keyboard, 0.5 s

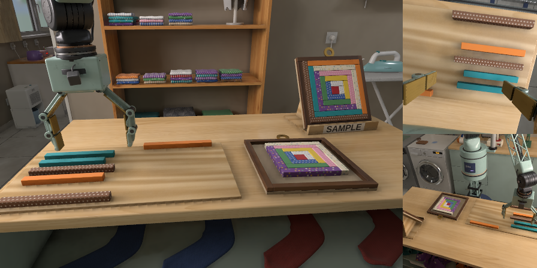R -290 317 643, 2 100 -1, -100 2 -8, 176. Base. Camera 371, 0 40 92, 100 0 0

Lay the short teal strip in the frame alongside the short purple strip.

> a53 f12 s8
